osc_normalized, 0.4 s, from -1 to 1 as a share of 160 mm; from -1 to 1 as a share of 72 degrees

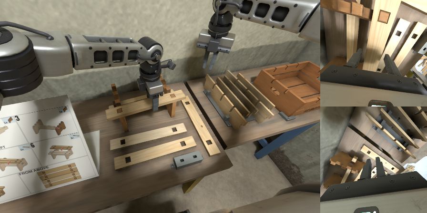R 540 -300 222, 0 0 -100, -59 -81 0, 14. L 480 -62 130, 0 1 -100, -99 -15 0, 63. Base. Head -12 50. Camera 115 -16 533, 63 -13 -77, -21 -98 0

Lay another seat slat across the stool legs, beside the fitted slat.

[-0.005, 0.008, -0.006, 0.000, 0.000, 0.000, 0.02, -0.037, 0.039, 0.093, 0.000, 0.000, 0.000, -0.15, 0.000, 0.000, 0.000, 0.000, 0.000]
